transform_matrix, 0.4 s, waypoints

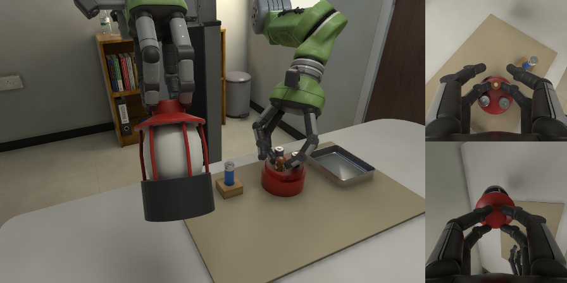R 636 -264 238, 53 -10 -85, -85 3 -53, 10, tips 20 -12 144, 18 14 145, -18 14 145, -18 -16 145. L 612 -65 84, 35 -51 -79, -83 -56 0, 34, tips 18 25 147, 18 -25 146, -18 -14 145, -18 14 145. Base. Camera 966 -344 372, -80 34 -50, 40 92 -2
right matrix: -0.076 -0.847 0.525 0.636 -0.995 0.030 -0.095 -0.264 0.065 -0.530 -0.845 0.238; gripper: 0.010; thumb: 0.020 -0.012 0.144; index: 0.018 0.014 0.145; middle: -0.018 0.014 0.145; ring: -0.018 -0.016 0.145
left matrix: 0.442 -0.826 0.350 0.612 -0.651 -0.564 -0.509 -0.065 0.618 -0.003 -0.786 0.084; gripper: 0.034; thumb: 0.018 0.025 0.147; index: 0.018 -0.025 0.146; middle: -0.018 -0.014 0.145; ring: -0.018 0.014 0.145
base: 0.000 0.000 0.000

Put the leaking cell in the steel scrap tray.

right matrix: -0.076 -0.847 0.527 0.637 -0.995 0.030 -0.096 -0.264 0.066 -0.531 -0.845 0.238; gripper: 0.000; thumb: 0.018 0.008 0.134; index: 0.018 -0.019 0.125; middle: -0.018 -0.019 0.125; ring: -0.018 0.020 0.124
left matrix: 0.445 -0.826 0.346 0.612 -0.648 -0.564 -0.512 -0.065 0.618 0.003 -0.786 0.108; index: 0.018 -0.026 0.147; middle: -0.018 -0.002 0.141; ring: -0.018 0.002 0.141
base: -0.001 0.001 0.000
